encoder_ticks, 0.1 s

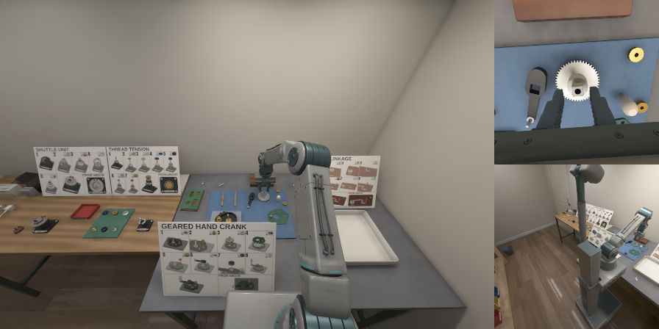R joints 5 55 18 79 -20 49 15, 669 66 78, 0 0 -100, 7 -100 0, 34. Torso joints 615. Base. Camera 10 152 788, 78 1 -62, 2 -100 0
2103,2673,2257,2947,1817,2605,2224,34,615,0,0,2048

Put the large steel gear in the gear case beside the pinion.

2101,2689,2251,2949,1813,2588,2226,34,615,0,0,2048
